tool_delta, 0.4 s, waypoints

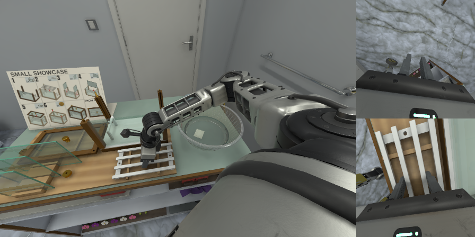R -140 477 255, -30 95 -5, -16 0 99, 51. L -544 284 -307, -19 95 -25, -79 0 61, 24. Base. Head -40 44. Camera 508, 0 69 72, 100 0 0

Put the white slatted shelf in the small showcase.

R543500369500500500490 B500500500
